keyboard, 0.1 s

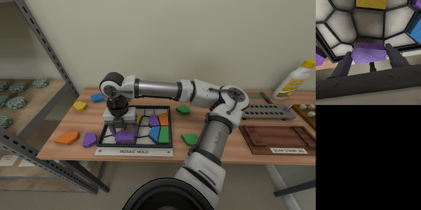R -136 448 280, 0 99 -14, 100 0 2, 77. Base. Camera 503, 0 71 70, 100 0 0

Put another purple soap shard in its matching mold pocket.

> f2 w1 x3
